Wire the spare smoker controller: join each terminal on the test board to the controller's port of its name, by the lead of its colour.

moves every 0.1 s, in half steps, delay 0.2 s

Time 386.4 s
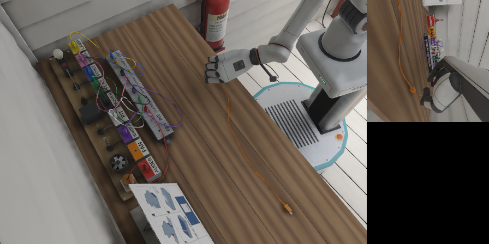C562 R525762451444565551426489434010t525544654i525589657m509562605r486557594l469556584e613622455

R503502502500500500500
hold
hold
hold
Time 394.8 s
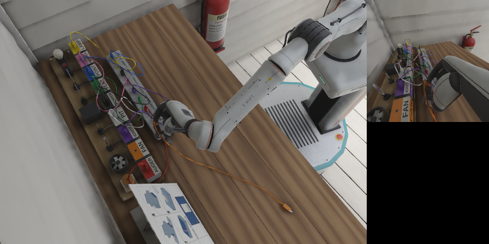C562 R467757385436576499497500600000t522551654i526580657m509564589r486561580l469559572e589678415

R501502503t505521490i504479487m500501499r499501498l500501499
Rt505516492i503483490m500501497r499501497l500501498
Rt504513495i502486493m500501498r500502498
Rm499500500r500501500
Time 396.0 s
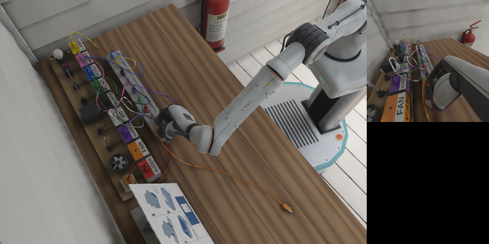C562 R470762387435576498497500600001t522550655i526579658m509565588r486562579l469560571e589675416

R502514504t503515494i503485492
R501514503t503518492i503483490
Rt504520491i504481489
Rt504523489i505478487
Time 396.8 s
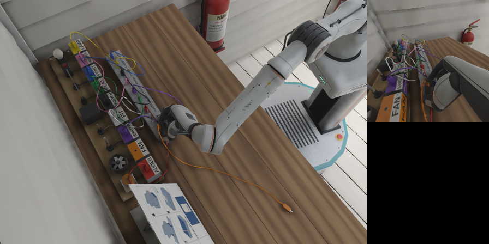C562 R471764387435576498498500600000t523550654i526579657m509564588r486561579l469559572e589676416

R498522503
R498526503
R498530503
R498532503
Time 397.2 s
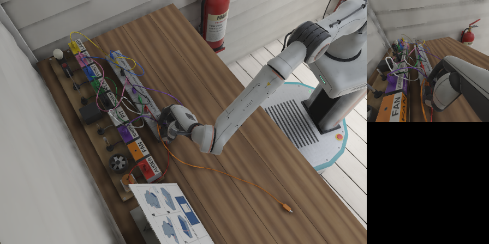C562 R471764387435576498498501600000t523550654i526579657m509564588r486561579l469559572e589677416

R498528503
hold
hold
hold
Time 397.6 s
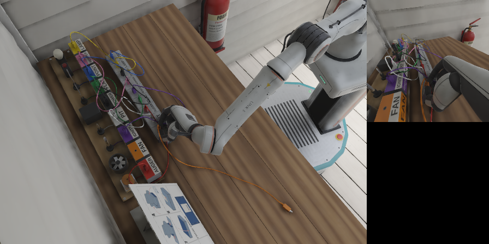C562 R471765387435576498498501600000t523550654i526579657m509564588r486561579l469559572e589677415

R499518502
R499510502
R501500503
R501492503
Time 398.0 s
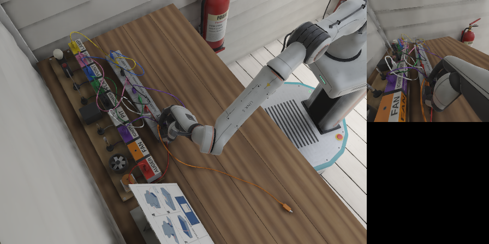C562 R471765387435576498498501600000t523550654i526579657m509564588r486561579l469559572e589677415

R501492503
Rt505526487i505475484
Rt505526486
Rt506527485i506474482
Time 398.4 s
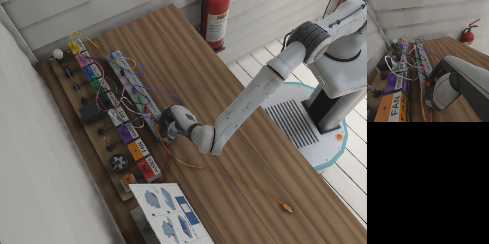C562 R471765387436576498498500600000t523550655i526579658m509564588r486561579l469559572e589676416

Rt505527485
R501498503
R501506503
R501514503
R501522503
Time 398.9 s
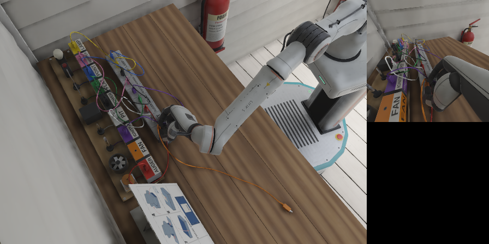C562 R471765387435576498498500600000t522551655i526579658m509564588r486561579l469559572e589677415

R501524503
hold
hold
R501518503t506526487i506474484m500500501r500500501l500500501
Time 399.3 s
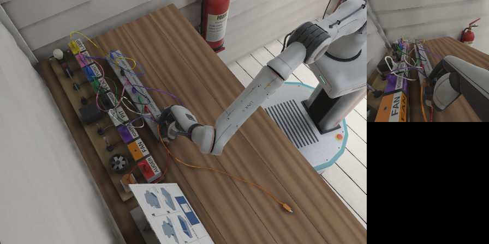C562 R471765387435576498498501600000t522550654i526580657m509564588r486561579l469559572e589677415

R501512503t504517492i503484490m500499505r500498503l500500503
R501508503t503503498i501500497m500497511r500497508l502496506
R501504503t502495500i499509499m500499510r500497512l501498508
R500500504t502493501i499510500m500500506l501498505
R504494505t502493502i499509501m500500503r500499506
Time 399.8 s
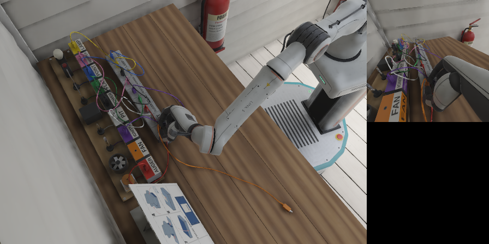C562 R470765387435576498498500600001t523550653i526582656m509561598r486558587l469556578e589677415

R514488504t501497501m499500503r500500503l500500502
R527482502i499503500m499500503l500500502
R540466499500494500500i499500500m500500504l501500502
R551452494500486500500t499501500i500498500m500500503l501500502
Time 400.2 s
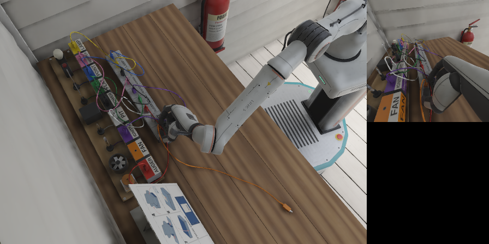C562 R474763387435576498497500600012t525544655i524592657m509562603r486557594l469556582e590673416

R553450486502476501500i500497500l501500502
R550464479503468499500
R550478472504464498500i500498500l500499501
R551486470501464498500l500499501
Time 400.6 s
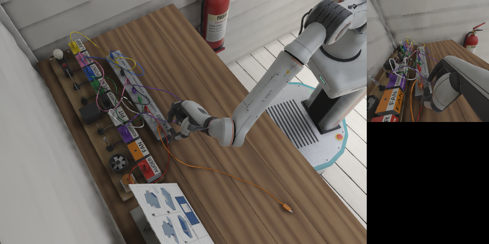C562 R485754382436576485476499597010t524544655i525590657m509561605r486557594l470556584e599654419

R552492469501464498500
R552494469503464499500
R551496470503464499500
R551496470501462498500
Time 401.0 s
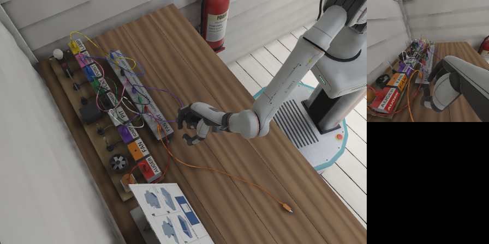C562 R497753373443577470450497587009t524545655i525589657m509561605r486557594l469555584e607642422

R552496469501462498500
R552496469500464500500
R552498469500464500500
R552498469501462498500
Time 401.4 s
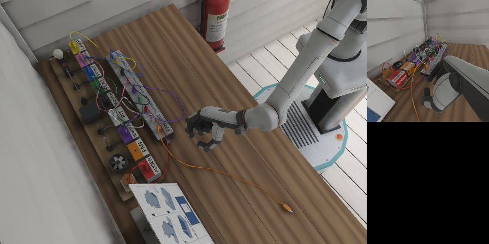C562 R507752366452577458431496572009t524545655i525589657m509561605r486557594l469555584e613635426

R549498469501464498500
R550496468501462498500
R550496468500462500500
R550496468500462500500
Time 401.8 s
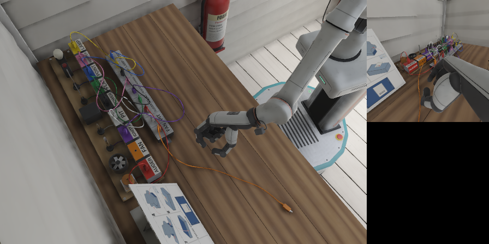C562 R519753357466579448413495549009t524545655i525589657m509561605r486557594l469555584e617630429

R550496468500464500500
R549496469501464498500
R548496468501462498500
R548496468500462500500
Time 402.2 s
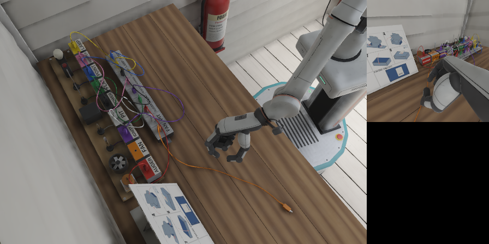C562 R532753349482580442403495523009t524545655i525589657m509561605r486557594l469555584e620627432

R549496467498464499500
R547494465499464497500
R546494467501464498500
R543494468500464500500
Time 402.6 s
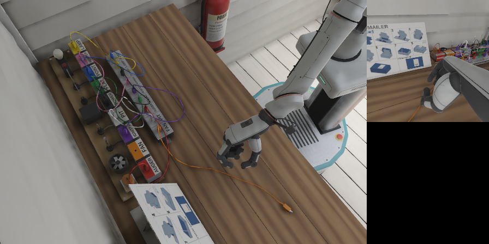C562 R543753341499581441400495495009t524545655i525589657m509561605r486557594l469555584e621626434

R543494468498466499500
R544494466498466499500
R544496466498466499500
R544498466499466497500
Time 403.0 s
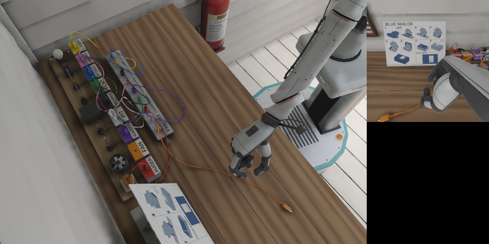C562 R556753333515582445406495466009t524545655i525589657m509561605r486557594l469555584e620626433

R545500464501464498500
R548504464501462498500
R550510465499462497500
R547514465498462499500
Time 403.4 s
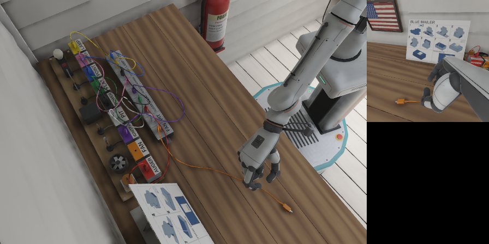C562 R565754327528583452416497445009t524545655i525589657m509561605r486557594l469555584e619628431

R543524468498464499500
R538530472499468497500
R530532478499476497500
R519528484498486499500
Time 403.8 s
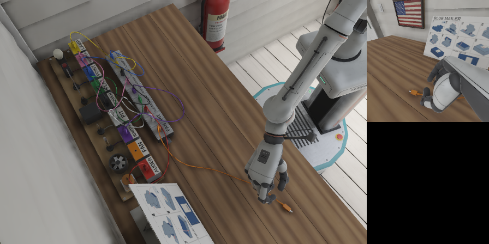C562 R576760320541583462434498425009t524545655i525589657m509561605r486557594l469555584e614635425

R513520490498492499500
R508510495
R503502499
R502500501
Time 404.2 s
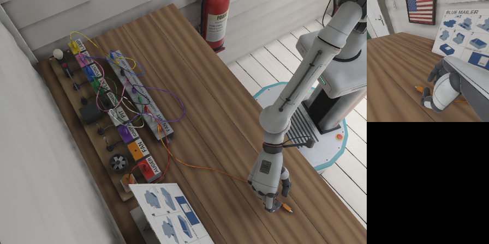C562 R579765318544583466440499420009t524545655i525589657m509561605r486557594l469555584e612639422

hold
hold
R508508498499504502500
R517520492499508502500
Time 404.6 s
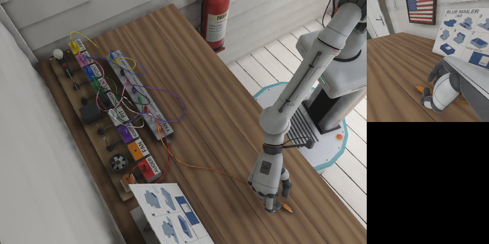C562 R579766318544583465440498420009t524545655i525589657m509561605r486557594l469555584e612639421

R524530487500510500500
R523534486499510502500
R517532492499508502500
R508526498500506500500
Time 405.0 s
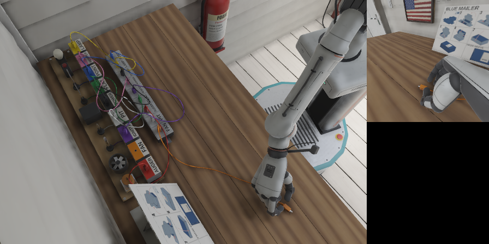C562 R583772314541583462435498424009t524545655i525589657m509561605r486557594l469555584e614641417

R504516500500504500500
R503508502
R503506502
hold
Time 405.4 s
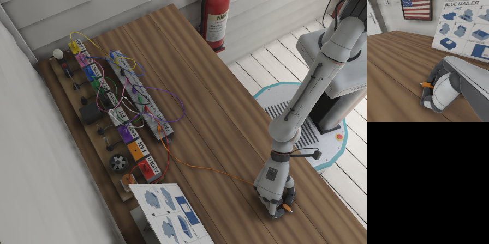C562 R584776314540583461432498426009t525545654i525589657m509561605r486557594l469555584e614643415

hold
Rt500503501i501495500
hold
Rt499503500i500495500
Rt499503500i500495500
Ri500495500
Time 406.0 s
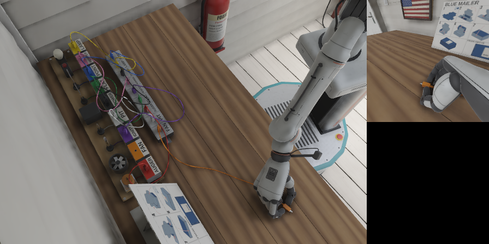C562 R584776314540583461432498426005t526547654i526585657m509561605r486557594l469555584e614643415

Ri501495500
Rt499499501i500499500
Rt499501500i500498499m500500499r500500498l501500499
Rt499502499i500498498m500500495r500500496l501501496
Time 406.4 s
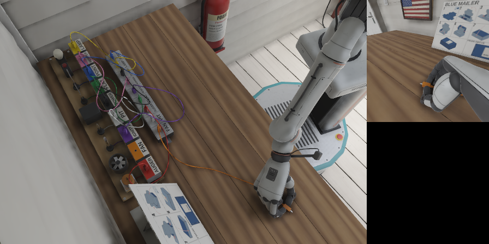C562 R584776313540583461432498426002t526549654i526581657m509561605r486557594l470555584e614643415

Rt499503499i501496498r500500496
R501500503m500500495r500500496l501501496
R501494503m500500496r500500496l501501497
R501482503i500497499m500500496r500500496l500501497
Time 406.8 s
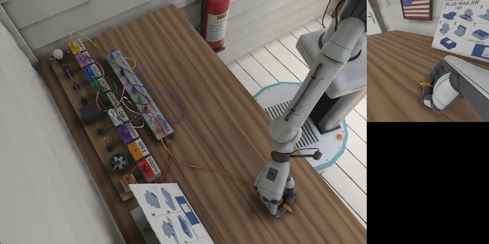C562 R584776314540583461432498426001t526549653i526580656m509562600r486557589l470556580e614643415

R501468503m500500496r500501496l500501497
R501466503t500501500i500499500m500501497
R501476503m500501499r499502499
R502488501m500500501l500500501
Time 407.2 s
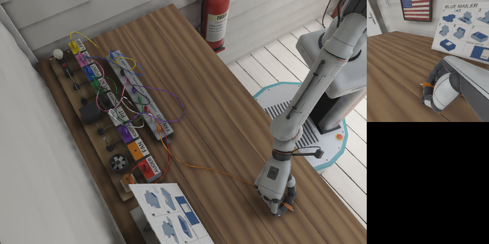C562 R584771314539583461432497426001t525549654i526581657m509562594r486558585l470558576e615640417

Ri500498499m500500502
Rt500503500i500497499r500500501
R501496503
hold
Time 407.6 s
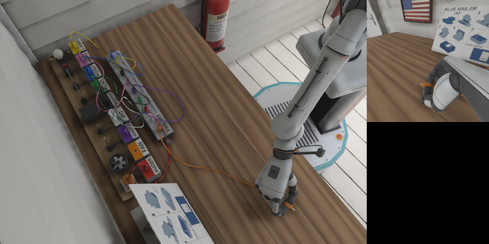C562 R584770314540583461432498426002t525549654i526581657m509562596r486559585l469558577e616639418

R500490504499500502500t501505498i501495498m500500501l501499501
R498478503501498503500t502509496i502491495m500500499r500500499l501500500
R490456505502496508500t502512494i503488493m500501497r500501497l501501498
R478430510503492518500t502513494i503487493m500500496r500501496l501501497
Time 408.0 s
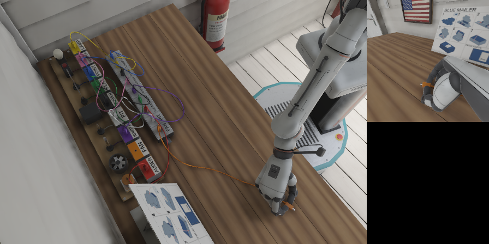C562 R584768314539584461433497426000t525550654i526580657m509562596r486559586l469557578e616638419

R462420516505488526500i502487493m500501496r500501496l500501497
R441424523507486530500t502515493i502485491m500501497l500501497
R426444529508484533500t502517492i502482490m500501497r499501497
R412462533508484533500t502520490i503480488r499502498
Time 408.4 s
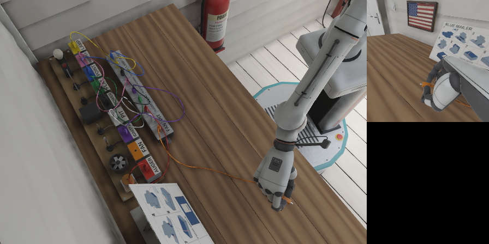C562 R572751318523592468442487420000t525551654i527580657m509564591r486560581l469559573e620630427

R408478535506484532500t503522488i502478486
R408488535506484532500t503525487i500476485
R408494535506484532500
R408496535506486532500t504525486i505476484
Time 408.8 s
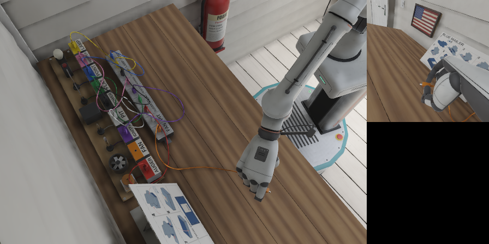C562 R551748326503597475457479412000t525551654i526580657m509564589r485561580l469559573e616630431

R405496536505486534500
R405494536505486534500
R405494536505486534500
R407496537507486535500
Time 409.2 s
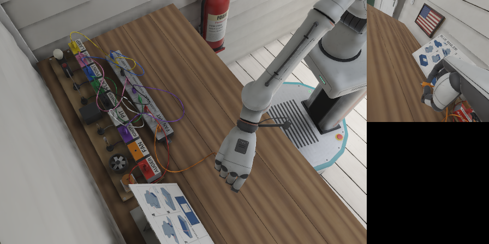C562 R528747334482596479473474407000t525551654i527580657m509564589r485561580l469559573e610633433

R407496537507486535500
R407496537505486534500
R404496537505486534500
R404496537505486534500
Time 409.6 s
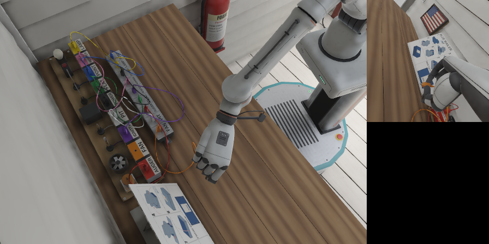C562 R509747341463591481488475404000t525551654i527580657m509564589r485561580l469559573e602637435

R405496536505484534500
R407496537507484535500
R404498537507486535500
R407498537505486534500
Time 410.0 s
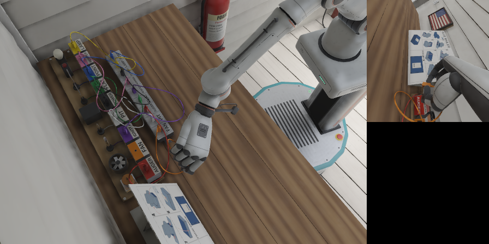C562 R484746350441578479508481402000t525551654i527580657m509564589r485561580l469559573e593644437

R407498537505486534500
R406498538505486534500
R414502534504486531500
R422504532503488525500
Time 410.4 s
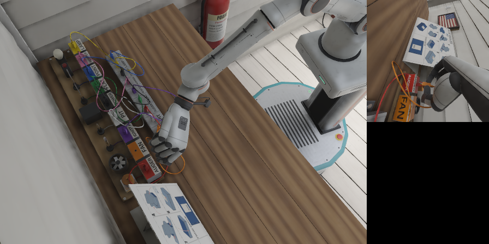C562 R465745356428565476521488403000t525551654i527580657m509564589r485561580l469559573e584655440

R439510523501494517500
R459516517501498510500t503526486i505474484
R479520508
R492514505t503525487i505476485l500500499
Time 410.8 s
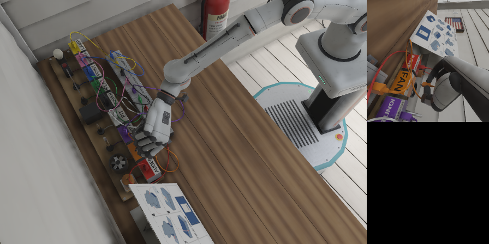C562 R450748362421555473529494404000t525551654i526580657m509564589r485561580l469559573e577667442

R501506503t502521489i504479487m500501498r500501498l500501498
Rt502517492i504483490m500501497r500501497
Rt501513494i502487493m500501498r500501498
hold
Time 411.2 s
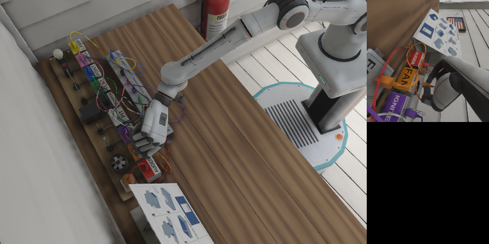C562 R449750362421555473529494404000t525551654i530579658m509565587r486562578l468560571e576669443

Rt503512494m500500501r500500501l501500501
hold
hold
hold
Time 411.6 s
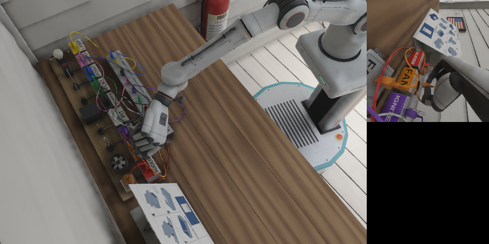C562 R449750362421555473528494404001t523550654i526580658m509565587r486562579l468560571e576669442

Rm500499501l501499501
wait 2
R503504502
R503510502501500503500
R502518501
R502518501501498503500
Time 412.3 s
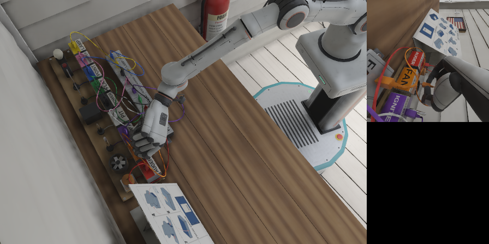C562 R449751362421554473529495404000t524550654i526580658m509564588r486562579l469559572e576669442

R501516503
R502510504
R503510502t504516493i503485491m500500501
R503510502t505518492i504482489
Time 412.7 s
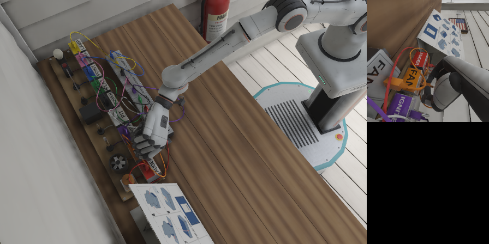C562 R449754362420553473530495405000t523550654i526580658m509564588r486562579l469559572e575672442

Rt505521490i504480487
Rt505523489i505478486
Rt506525487i506475484
Rt506526486i505474483
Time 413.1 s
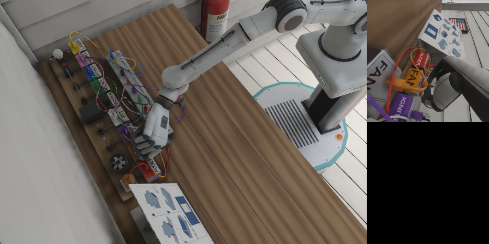C562 R449755362420553473530495405000t523551654i527580658m509564589r486562579l469559572e575672442

hold
hold
R501504503
hold
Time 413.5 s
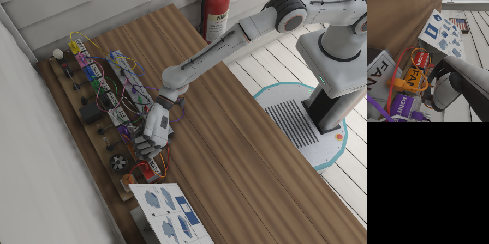C562 R449755362420554473529495405000t523551654i526580658m509564589r486562579l469559572e575672442

hold
R501510503496500500500
R498516503492500498500
R498520503490500496500
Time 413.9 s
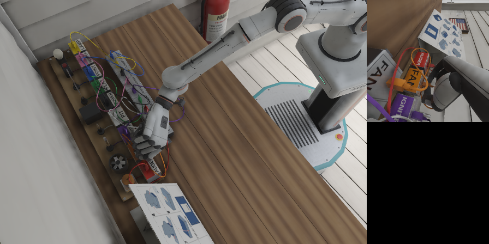C562 R449755362420553472530495405000t523551654i526580658m509564589r486562579l469559572e575673442

R500524504490500496500
R502528504491500495500
R502532504491500495500t505526487
R502532504
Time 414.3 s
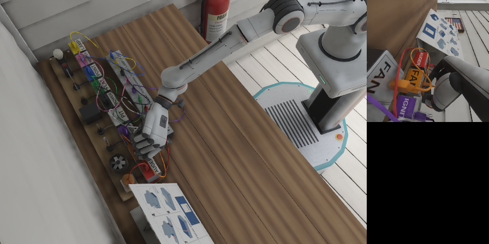C562 R449756362421553469529487405000t523551653i526580658m509564589r486562579l469559572e573676443

hold
hold
R503518502
R503510502
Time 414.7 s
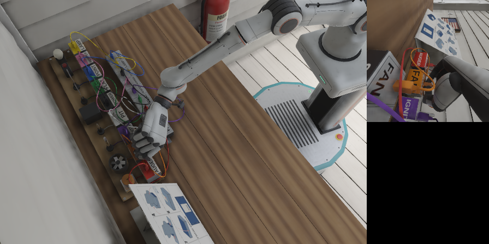C562 R449756362422553467529484406000t521552653i526580658m509564589r486562579l469559572e573677444

R503500502
R505492503
R503490502
hold
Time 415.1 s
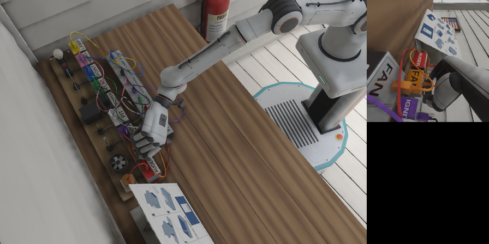C562 R449756362422554467529484406000t522552654i526580658m509564589r486562579l469559572e573675444

R503494502t505522489i505477485m500501499
Rt504517492i504481488m500501498r500501498l500501499
Rt504518492r500500499
R503500502t505522489i505477485m500499500
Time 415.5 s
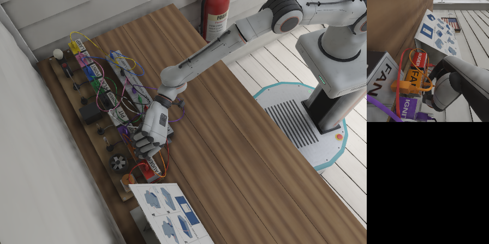C562 R449756362422553467529484406000t522552654i526580658m509565588r486562579l469560572e574675444

R502508501t505524487i505475483r499500501l501499501
R502514501i505475483m500500501
R502520501t505519490i505479486r499500500
R502524501t505521489i505477485
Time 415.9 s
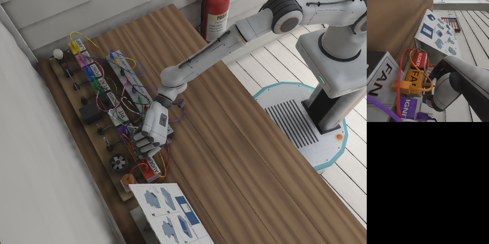C562 R449756362422553467529484406000t521552653i526580658m509564588r485562579l469560572e573675444

Rt506524488i506475483
Rt507525488i506474483
hold
hold
R503514502504500500500
